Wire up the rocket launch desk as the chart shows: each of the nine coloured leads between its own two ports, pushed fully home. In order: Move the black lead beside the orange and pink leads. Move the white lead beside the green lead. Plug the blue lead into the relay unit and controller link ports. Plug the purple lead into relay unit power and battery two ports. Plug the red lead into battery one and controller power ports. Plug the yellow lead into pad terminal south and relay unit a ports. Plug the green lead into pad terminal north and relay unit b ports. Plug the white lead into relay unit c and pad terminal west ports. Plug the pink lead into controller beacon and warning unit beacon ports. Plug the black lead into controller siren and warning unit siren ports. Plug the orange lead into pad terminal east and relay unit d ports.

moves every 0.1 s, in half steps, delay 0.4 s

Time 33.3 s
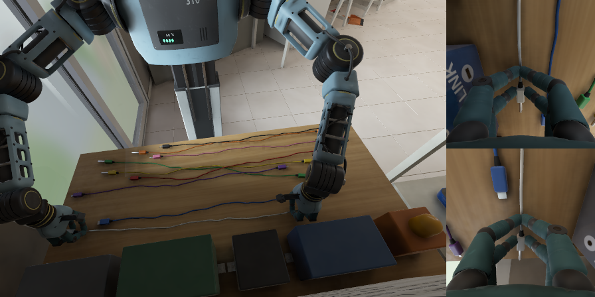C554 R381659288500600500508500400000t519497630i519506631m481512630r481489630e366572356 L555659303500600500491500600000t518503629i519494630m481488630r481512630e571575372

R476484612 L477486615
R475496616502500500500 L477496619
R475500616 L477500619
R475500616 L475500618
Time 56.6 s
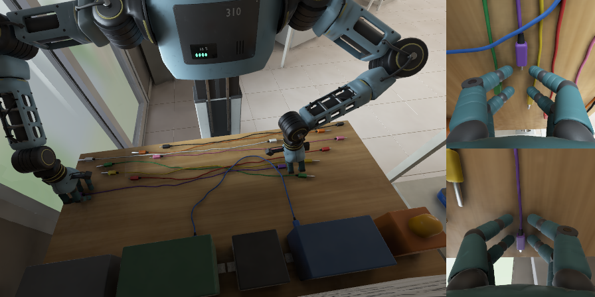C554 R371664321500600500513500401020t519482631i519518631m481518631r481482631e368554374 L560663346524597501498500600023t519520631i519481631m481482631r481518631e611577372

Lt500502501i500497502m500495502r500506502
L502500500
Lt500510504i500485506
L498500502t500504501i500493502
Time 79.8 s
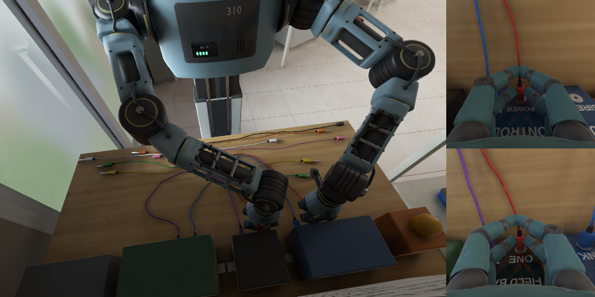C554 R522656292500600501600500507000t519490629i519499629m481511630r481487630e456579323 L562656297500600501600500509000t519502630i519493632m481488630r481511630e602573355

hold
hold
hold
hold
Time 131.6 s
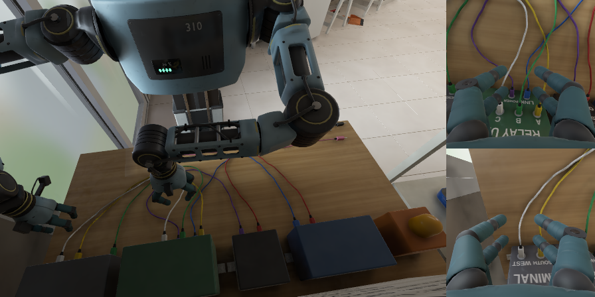C554 R378646291500600499600500503039t518472631i519527631m481528631r481472630e348556352 L465634307499600498597501526038t518527631i519473631m481472631r481528631e542574318

R515502539500562500500 L635518541502434498500
R517502537500562500500 L635520539502432498500
R515502535500562500500 L638520537502432498500
R515504535500562500500 L638520537502432498500
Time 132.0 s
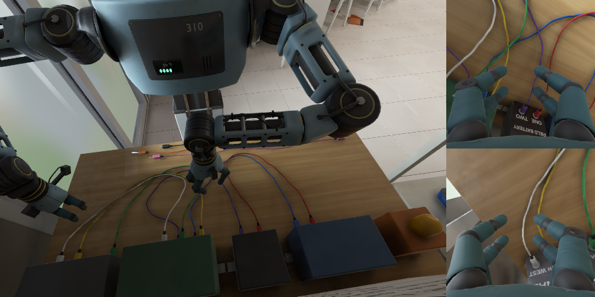C554 R381647300500600500594500465037t518473631i519527631m481528631r481472630e347553357 L488637317499600499582501557038t518527631i519473631m481472631r481527631e565576327

R513504537502562500500 L638520537502436498500
R513506539500562500500e497500516 L638522535500438498500
R513508539500562498500 L635526541500444498500
R511510541500560498500 L633530544500450498500
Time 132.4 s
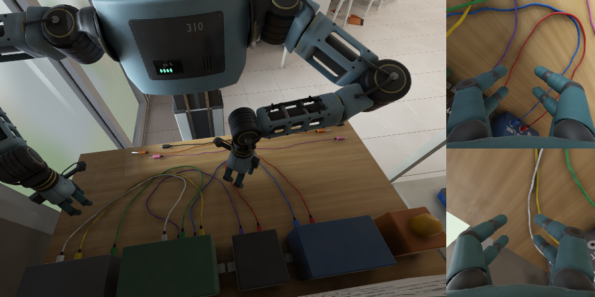C554 R384647307500600499573500432037t518473631i519527631m481528631r481472630e347551360 L512641324499600499552501586038t518527631i519473631m481472631r481527631e586574345

R509516543500556500500 L623536548500456498500
R509520545500548500500 L611542547500464498500
R507524541500532500500 L587540539500478500500
R505524537 L562534531500488500500
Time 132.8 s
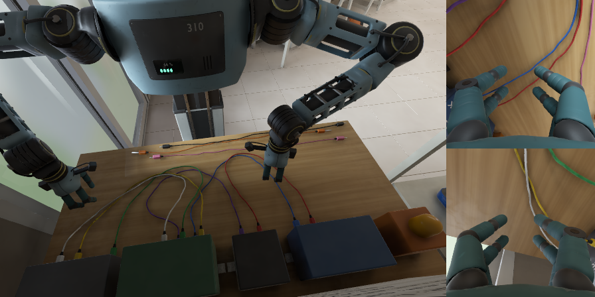C554 R386649313500600500541500409037t518473631i519527631m481528631r481472630e347550363 L537645330499600500515500599038t518527631i519473631m481472631r481527631e598566370

R502516522 L533520519
hold
R500502502500500500500
L500500500
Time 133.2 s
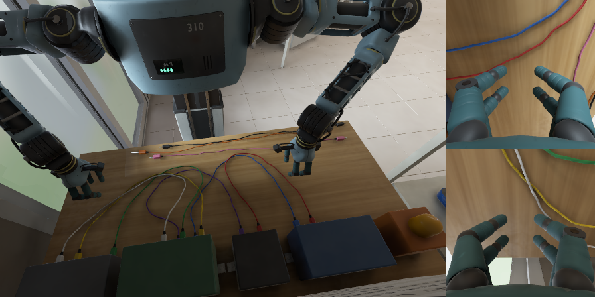C554 R388652321500600500512500401037t518473631i519527631m481528631r481472630e346550364 L558652338500600500492500600038t518527631i519473631m481472631r481527631e601557387

hold
hold
hold
hold
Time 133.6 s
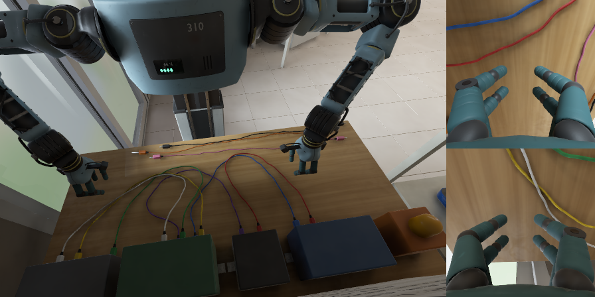C554 R388654324500600500510500401037t518473631i519527631m481528631r481472630e346550364 L562654340500600500490500599038t518527631i519473631m481472631r481527631e600555390

L498500500
hold
hold
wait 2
B496506500
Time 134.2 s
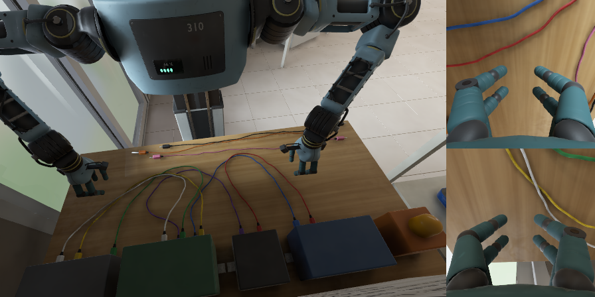C554 R388654323500600500510500401037t518473631i519527631m481528631r481472630e346550364 L562655340500600500490500599038t518527631i519473631m481472631r481527631e600556389

B490516500
L504500506 B483527501
B478537502
B473545502
B469550501
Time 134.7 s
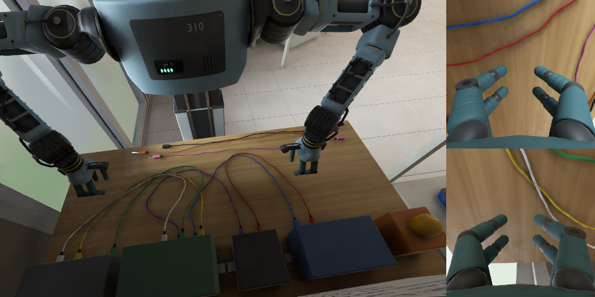C554 R389655324500600500510500401037t518473631i519527631m481528631r481472630e347550365 L563654340500600500490500599038t518527631i519473631m481472631r481527631e601556390

B468553501
B468553501
B470549502
B473543502
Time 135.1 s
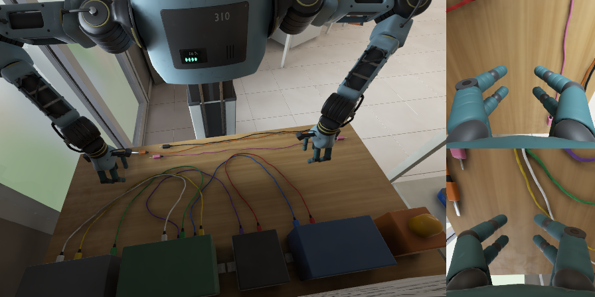C554 R406654337500600500511500401037t518473631i519527631m481528631r481472630e361550376 L579655354500600500489500599038t518527631i519473631m481472631r481527631e615555402

L496498500 B478536501
B484527500
B491516500
hold
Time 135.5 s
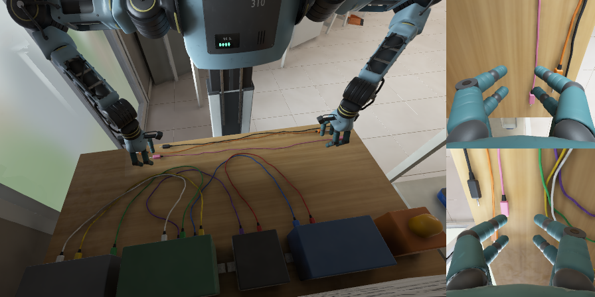C554 R426654353500600500511500401037t518473631i519527631m481528631r481472630e382550392 L600655371499600500489500599038t518527631i519473631m481472631r481527631e635556419

hold
hold
L500500500
hold
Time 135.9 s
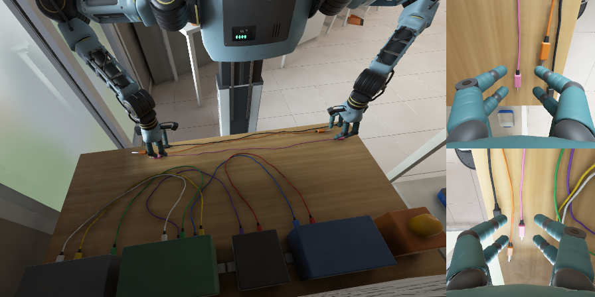C554 R436654361500600499511500401037t518473631i519527631m481528631r481472630e393550401 L609655379499600499489501599038t518527631i519473631m481472631r481527631e647556428

hold
hold
hold
hold
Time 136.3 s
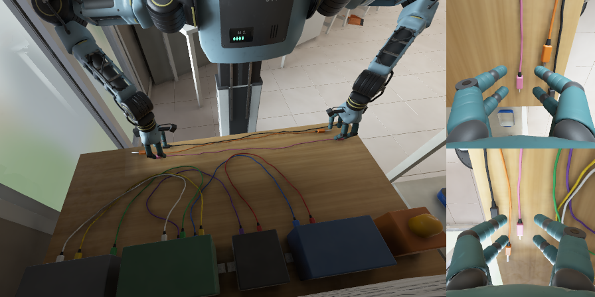C554 R434655360500600500511500401037t518473631i519527631m481528631r481472630e393550401 L608654378500600500489500599038t518527631i519473631m481472631r481527631e647556428

R498512500501500488500t500504500i500496500m500496500r500504500 L498512500t500495500i500505500m500504500r500496500
R496524500502502480500 L500526498500502500500
R494532499502502480500t500504500i500495500m500496500 L500534498t500495500i500505500m500504500r500496500
R496534500501502486500t500504500i500496500m500496500r500504500 L500534498t500495500i500505500m500504500r500496500
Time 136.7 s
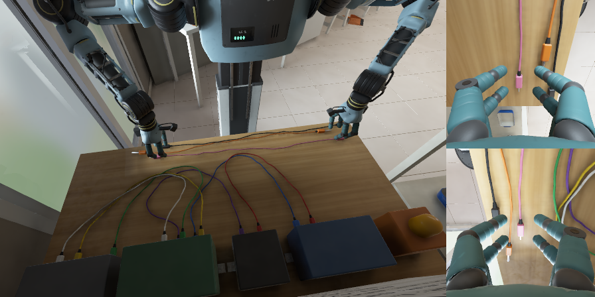C554 R435654360500600500511500401037t518473631i519527631m481528631r481472630e393550401 L608655378500600500489500599038t518527631i519473631m481472631r481527631e647556428

R498532500t500504500i500496500m500496500 L498530500t500495500i500505500m500504500r500496500
R500528502500500498500t500504500i500496500m500496500r500504500 L500526500t500495500i500505500m500504500r500496500
R502522504499500514500t500504500i500496500m500496500 L500520502500500498500t500495500i500505500m500504500r500496500
R504516502498500526500t500504500i500496500m500496500r500503500 L500514502t500495500i500505500m500504500r500496500
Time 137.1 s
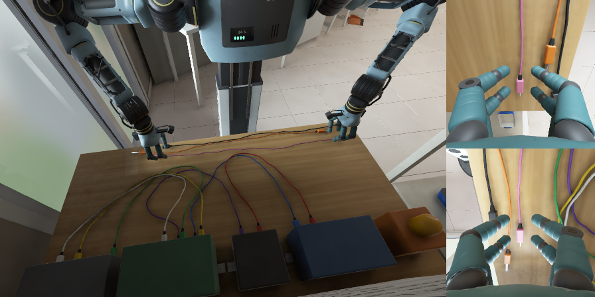C554 R434659360510600501510500401029t518477631i519523631m481524631r481476630e393550400 L608659378500600500490500599028t518522631i519477631m481476631r481524631e647558426

R504508500496500524500t500504500i500496500m500496500r500503500 L500508502t500495500i500505500m500504500r500496500
Rt500504500i500496500m500496500r500503501 Lt500495500i500505500m500504500r500496500
Rt500502500i500496500m500496500 Lt500495500i500505500m500504500r500496500
Rt500499500i500502500m500496500r500504500 Lt500495500i500505500m500504500r500496500
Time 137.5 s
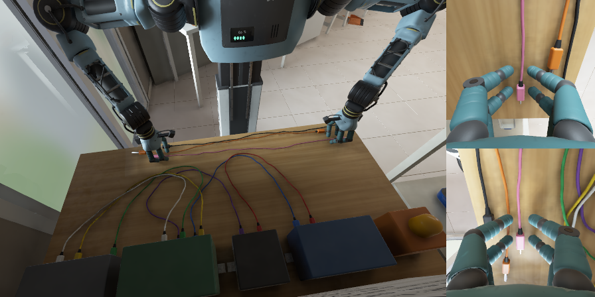C554 R434664360507600501510501401020t518482631i519518631m481519631r481480630e393553397 L608664377500600500490500599017t518516631i519483631m481481631r481519631e647561423

Rm500499500r500504500 Lt500495500i500505500m500501500r500499500
Rm500502500r500505500 Lt500495500i500505500m500498500r500502500
Ri500501500r500504500 Lt500495500i500505500
Rt500499500r500505500 Lt500495500i500505500
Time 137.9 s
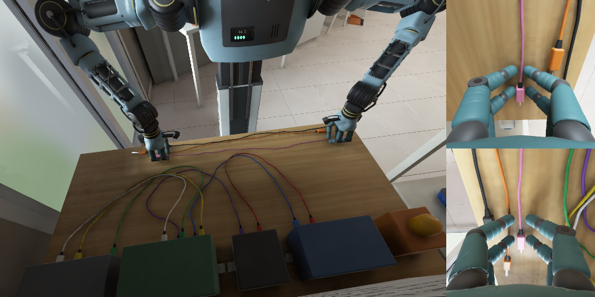C554 R435664360499600500510500401015t518484631i519515631m481516631r481482631e393555394 L608664378500600500490500599007t518511631i519487631m481484631r481515631e646561422

Rr500505500 Lt500494499i500506499
Ri500499500m500499500r500501500 Li500507499
Rt500510497i500483493m500482493r500517492 Lt500496499i500506499
Rt500520491i500469483m500468483r500530481 Lt500489495i500515493m500512496r500489496
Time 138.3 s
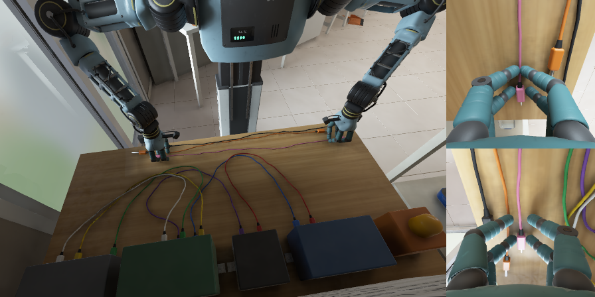C554 R435664360500600500510500401018t518483630i519517631m481516631r481487631e393555394 L608664378500600500490500599000t518506632i519491632m481484631r481516631e646561422

Rt500526487i500464476m500462475r500537473 Lt500479487i500530481m500527487r500473487
Ri500475483m500462475r500537473 Lt500470480i500541468m500537476r500463476
Rt500517491 Lt500471479i500541467m500535476r500464476
Ri500478485m500463475 Lt500472480
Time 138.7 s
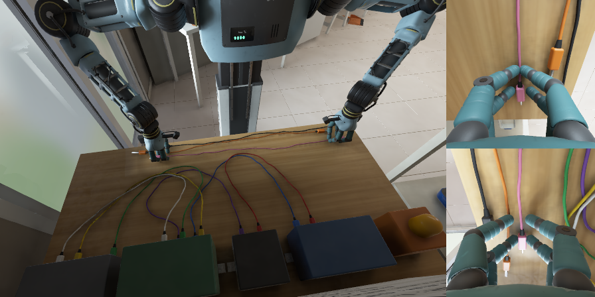C554 R435664360500600500510500401008t518486629i519510628m481515630r481490631e393555394 L608664378500600500490500599000t518506633i519491633m481484631r481516631e647561423

R500496500t500513493i500482488m500466479r500533477 L500496502
R500472498t500507497i500490494m500474487r500526485 L500474500t500473481
R501440492t500501500i500498499m500482492r500518491 L501444494
R502408476t500494502i500508503m500492497r500508497 L502412482
R506392458t500491503i500512504m500496499r500503499 L505396468
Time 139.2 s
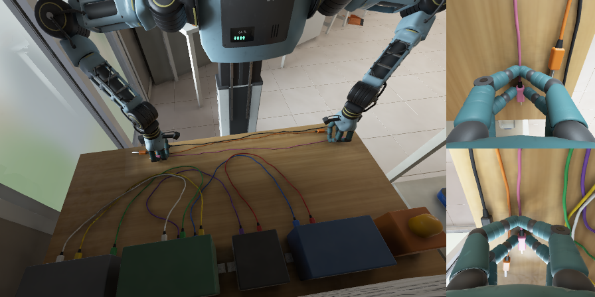C554 R435664360499600500510500401000t518492627i519502625m481513630r481490630e393555394 L608664377500600500490500599000t518503631i519493632m481488630r481511629e646561423

R509398439m500496499 L506400454
R511414421t500506497i500492496m500480491r500520490 L507414438
R515436393t500520490i500474484m500466480r500533478 L512434413
R523454374502498498500t500523487i500468478m500462474r500538472 L514450389500502500500
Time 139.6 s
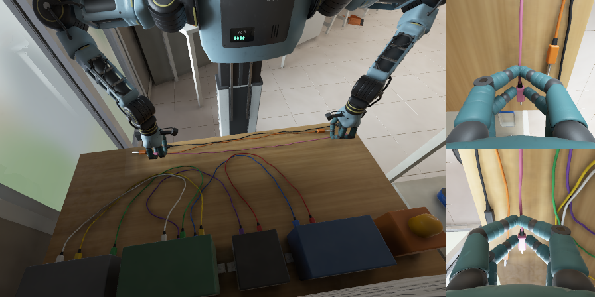C554 R435655358499600500510500401000t518490628i519504626m481514630r481490631e393551398 L608656376501600500490500599000t518503631i519493632m481488630r481511629e647557426

R548470370500494498500t500515491i500478484 L503472380500512502500
R574482384500486498500t500509496i500487492m500470482r500530481 L488490385500524502500
R606492417498472500500t500502499i500495497m500478489r500522488e546544386 L474504411498540500500e486530412
R629496453498460500500t500496502i500504502m500487495r500513494 L463512441498552500500e484522428
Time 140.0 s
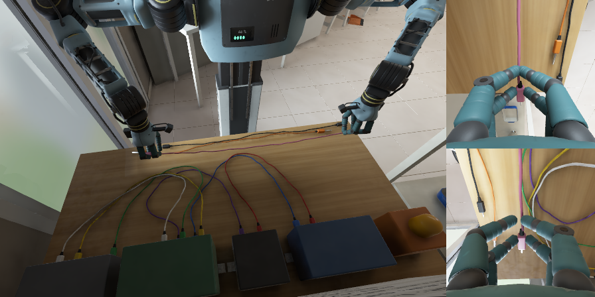C554 R437639344499600500510500401000t518491627i519503625m481514631r481490631e393551397 L610640366501600500489500599000t518503631i519493631m481488630r481511629e647555425

R637500492496450502500t500490504i500513505m500497499r500504499 L460514472498560500500
R637504520498444500500 L458516494498564500500
R636510532498438500500t500499500i500502501m500488495r500512495 L461516505498564500500
R632512534500432498500t500514493i500481490m500473486r500527484 L463516507498564500500
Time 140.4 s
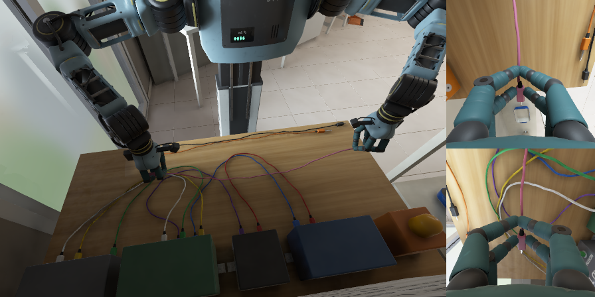C554 R448636323501600501518501402000t518492626i519502624m481514630r481490631e399560377 L608637345500600501503499600000t518503631i519493631m481488630r481511629e645562409

R630518532500430498500t500524487i500467478m500461474r500538472 L465514507498564500500
R626522529500430498500i500472481m500462474 L465514505500564500500
R624526529498430498500t500512494i500483489m500466478r500534477e594526440 L465514505500562502500
R622526529500430498500t500506498i500492495m500474486r500526485 L467514505500562502500
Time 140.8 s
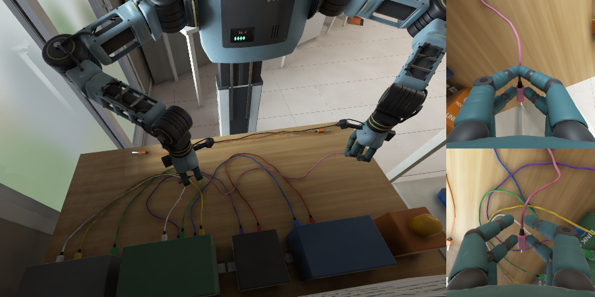C554 R473636323499600500550501413013t518483630i519513628m481515631r481489631e409566361 L601640341500600500540500591000t518503631i519493631m481488630r481511629e643565402

R622524527498430498500t500499501i500501500m500482492r500518491 L465516505500564500500
R624522525500432498500t500493503i500509504m500492497r500509496 L464516503500562500500
R626520525500436498500t500490504i500513505m500497499r500504499 L462516501500558500500e487508471
R626518523500442498500t500492503 L464514499500550500500
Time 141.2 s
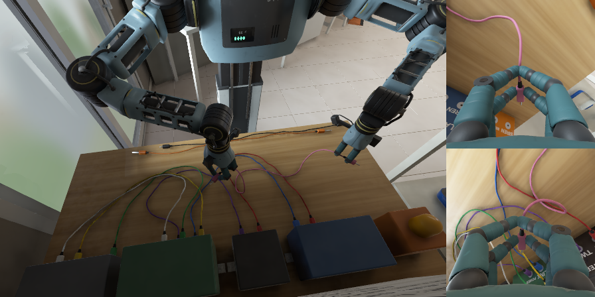C554 R497640328499600501582501443000t518492626i519502624m481513630r481490631e425572349 L595642342500600500573500568000t518503631i519493631m481488630r481511629e642567399

R620514523498450498500t500507497i500492496m500480491r500520490 L466514499500540500500
R609512520498458498500t500520490i500474484m500466480r500533478 L472510500500528500500
R587508516498470498500t500524487i500468478m500461474r500538472 L482506500500516502500
R561506511500482498500t500515491i500478484m500462474
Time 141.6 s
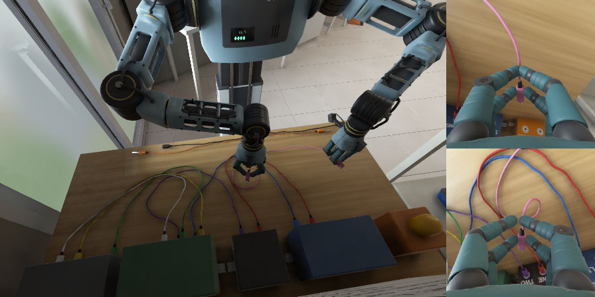C554 R520645332499600501599501483006t518486629i519508627m481515631r481489631e445576342 L589646342500600500594500535000t518503631i519493631m481488630r481511629e640569395

R532502507t500508496i500487493m500469482r500530481
Rt500502500i500496499m500478489r500522488
R500500500498500498500t500496502i500505503m500487494r500513494
Rt500490504i500514506m500497499r500503499 L498498502
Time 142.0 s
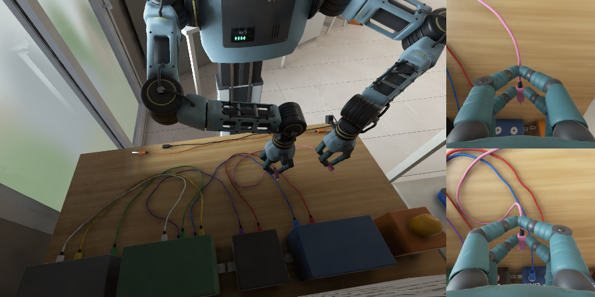C554 R540647335499600500599501511000t518492626i519502623m481514631r481490630e465579340 L584648342500600500599500515000t518503631i519493631m481488630r481511629e638570391

Ri500513505
Rt500499500i500501500m500487495r500512494
Rt501514493i500481489m500472485r500527484
R496498502t501524486i500467477m500461473r500538472
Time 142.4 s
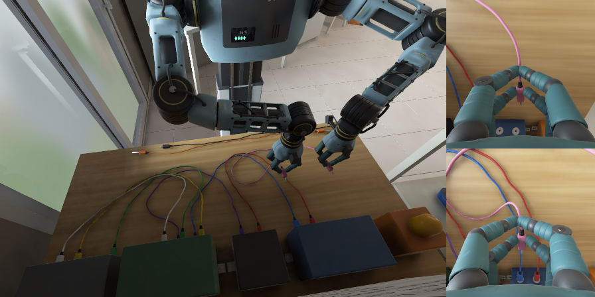C554 R544648336500600500599500514000t518491627i519503625m481514631r481490631e469579341 L584648342499600500599501515000t518503631i519493631m481488630r481511629e638570391

R494498501t500520489i500472481m500462474r500537473e498492496
Rt500511494i500483489m500466478r500533477
Rt500505499i500492496m500473486r500526485
R498500502t500499502i500500501m500482492r500517492
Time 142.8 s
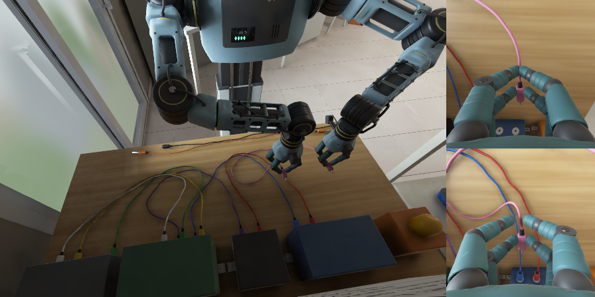C554 R545648336500600500599500514004t518488628i519508627m481515631r481490630e469579341 L584648342499600500599501515000t518503631i519493631m481488630r481511629e638570391

Rt500493504i500509505m500491497r500508497
Rt500490504i500514506m500496499r500503499
Rt500494501i500509503m500493497r500507497
Rt500509496i500489494m500477489r500523488 B501501500
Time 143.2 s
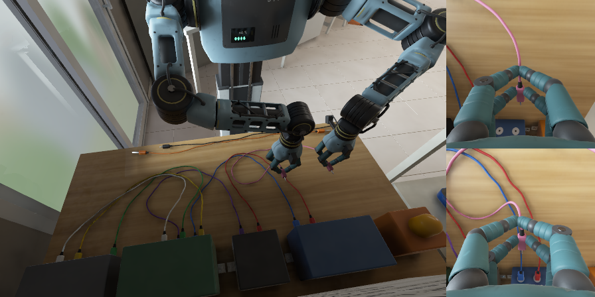C554 R544648336500600500599500514000t519492626i519502623m481514630r481490630e469578340 L584648342499600500599501515000t518503631i519493631m481488630r481511629e638570391

Rt500522488i500471481m500464477r500535476 B502502500
Rt500522488i500469479m500462474r500537472 B503503500
Rt500513493i500481487m500463476r500535475 B504504500
Rt500507497i500489494m500471484r500528483 B504505499
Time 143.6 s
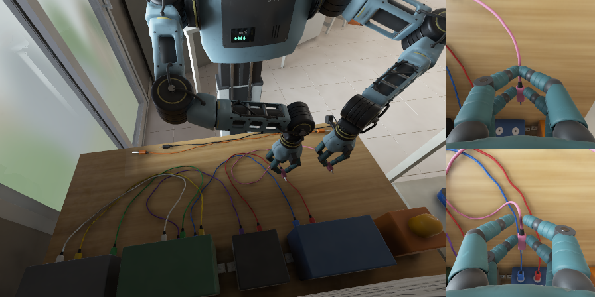C554 R544648336500600500599500514013t519483630i519512629m481515631r481489631e469578340 L584648342499600500599501515000t518503631i519493631m481488630r481511629e638570391

Rt500501500i500498499m500479490r500520490 B505506499
Rt500494502i500507503m500488495r500511495 B506507500
Rt500489504i500514505m500496499r500503499 B506508500
Rm500496499 B506508499
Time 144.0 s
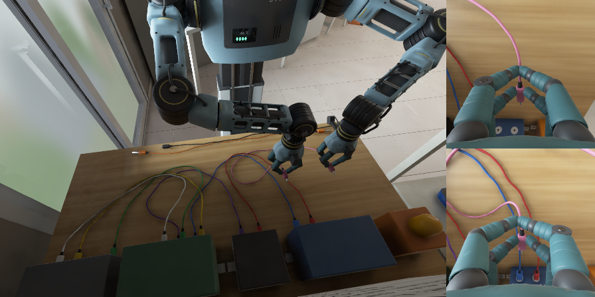C554 R545648335500600500599500514000t519492626i519502624m481514631r481491630e470578339 L585648341499600500599501515000t518503631i519493631m481488630r481511629e639570390

Rt500502499i500498499m500485493r500515493 B507508499
Rt500517492i500478488m500470483r500530482 B507507500
Rt500525486i500467478m500461473r500538472 L498498502500500498500 B507507500
Rt500518490i500474482m500462474 B506507499
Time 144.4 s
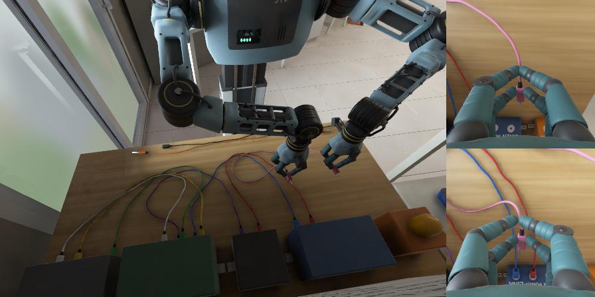C554 R548648333500600500599500514004t519487628i519507626m481515631r481489631e473578338 L588648339499600500599501515000t518503631i519493631m481488630r481511629e642570388

Rt500510495i500485491m500467480r500532479 B505507499
Rt500504499i500493497m500475487r500524486 B505506500
Rt500498502i500502502m500484493r500516492 B504504500
Rt500491504i500511505m500494498r500506498 B503503500
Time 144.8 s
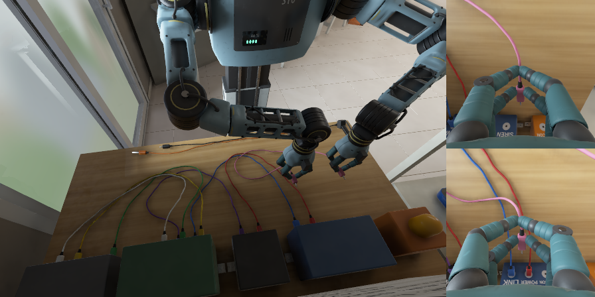C554 R552648330500600500599500514000t519492626i519502623m481514630r481490630e477578335 L592648336500600500599500515000t518503631i519493631m481488630r481511629e646570385

Rt500490504i500513505m500496499r500503499 B502503500
Rt500495502i500507503m500493498r500507497 L496498502
Rt500510496i500487494m500477489r500523488 B501501500
Rt500522488i500471481m500464477r500535475
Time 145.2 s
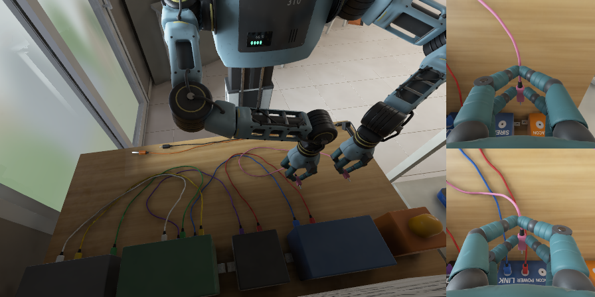C554 R555648329500600500599500514000t519491627i519503624m481514630r481490631e480578334 L595648334500600500599500514000t518503631i519493631m481488630r481511629e649570383

Rt500523487i500470479m500461473r500537472 B502502500
Rt500513492i500481487m500464476r500535475 B503503499
Rt500507497i500490494m500472484r500527483 B504505499
Rt500501500i500499499m500480490r500519490 B505506500
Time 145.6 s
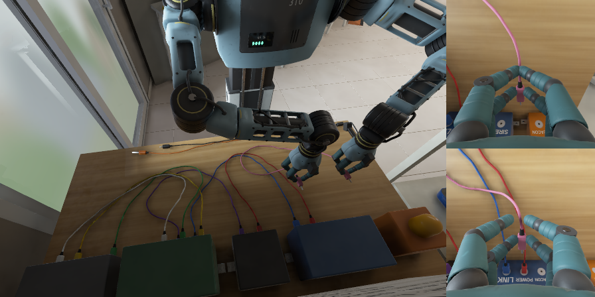C554 R556648328500600500599500514009t519485629i519510628m481515631r481490631e480578333 L595648334500600500599500514000t518503631i519493631m481488630r481511629e650570383

Rt500494503i500508504m500489496r500510496 B506506500
Rt500490504i500514506m500496499r500503499 B506507500
B506507499
Rt500504498i500495498m500483492r500517492 B507508499
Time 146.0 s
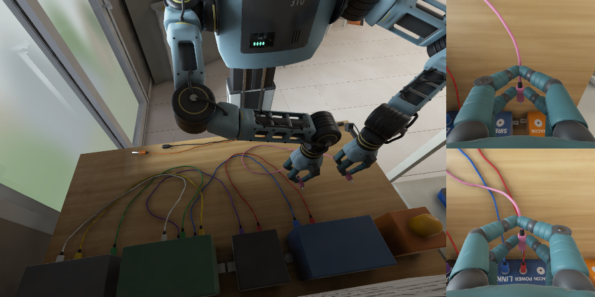C554 R556648327500600500599500514000t519492626i519502623m481514631r481491630e482578332 L596648333500600500599500514000t518503631i519493631m481488630r481511629e651570381

Rt500518491i500476486m500469482r500531481 B507508500
Rt500524486i500467477m500461473r500538472 B506508500
Rt500517491i500476483m500462475 B506507499
Rt500510496i500485491m500468481r500531480 B506506499
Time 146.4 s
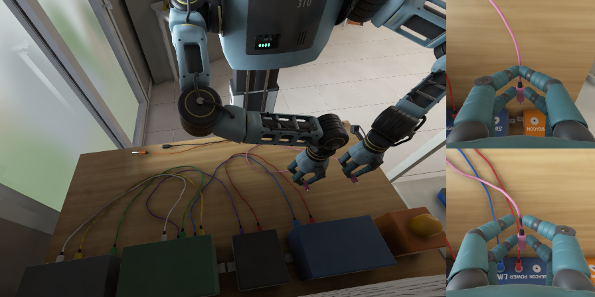C554 R560648325500600500599500514013t519483630i519512628m481515631r481489631e485578330 L600648330500600500599500514000t518503631i519493631m481488630r481511629e654570379

Rt500503499i500494497m500476488r500523487 B505506500
Rt500497502i500503502m500485494r500515493 B504505500
Rt500491504i500512505m500494498r500505498 B504504500
Rt500490504i500513505m500496499r500503499
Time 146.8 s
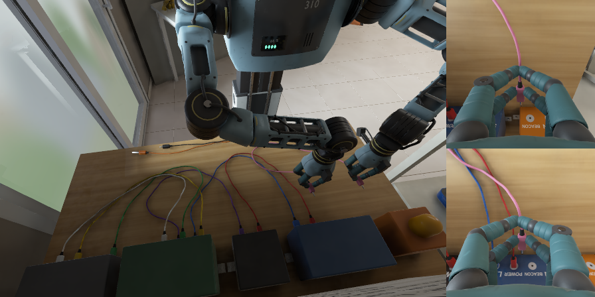C554 R564648322500600500599500513000t519492626i519502623m481514630r481491630e489578328 L604648328500600500599500514000t518503631i519493631m481488630r481511629e658570377

Rt500497501i500505502m500491496r500509496 B501502500
Rt500512494i500485492m500475487r500524486
Rt500523487i500469480m500463476r500536474 B502502499
Rt500521488i500470480m500462474r500537472 B503503499
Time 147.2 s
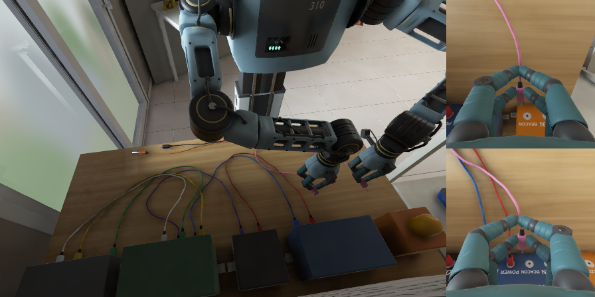C554 R566648321500600500599500513000t519489628i519505626m481515631r481490631e491578326 L606648326500600500599500514000t518503631i519493631m481488630r481511629e660570375

Rt500513493i500480487m500464476r500535475 B504505500
Rt500507497i500489494m500471484r500528483 B505506500
Rt500501500i500497499m500480490r500520490 B506507500
Rt500494503i500506503m500489496r500511496 B506507499
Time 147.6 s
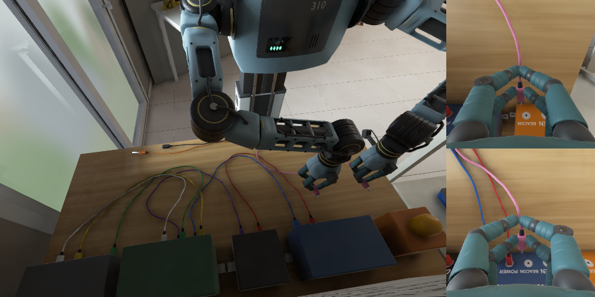C554 R567648320500600500599500513000t519492626i519503624m481514630r481490630e492578326 L606648326500600500599500514000t518503631i519493631m481488630r481511629e661570374

Rt500490504i500514505m500497499r500503499 B505505499
B504504500
Rt500502499i500498499m500485494r500516493
Rt500517492i500478487m500470483r500530482
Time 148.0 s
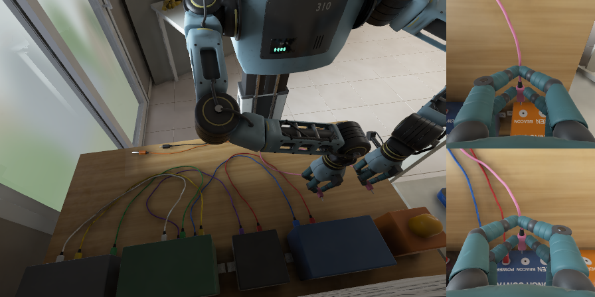C554 R570648318500600500599500513000t519492626i519503624m481514630r481490630e494578324 L609648324500600500599500514000t518503631i519493631m481488630r481511629e664570372

Rt500524487i500467478m500461474r500538472
Rt500518490i500474482m500462474
Rt500511494i500483489m500466478r500533477
Rt500505498i500492496m500473486r500526485
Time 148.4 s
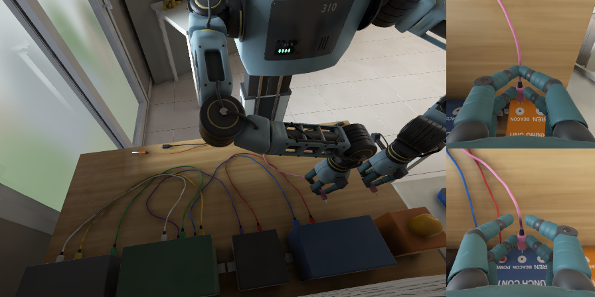C554 R571648317500600500599500513014t519483630i519513628m481515631r481489631e496578322 L611648322500600501599500514000t518503631i519493631m481488630r481511629e666570371

Rt500499501i500501501m500482492r500517491
Rt500493503i500509504m500491497r500508496
Rt500490504i500514506m500496499r500503499
Ri500512505
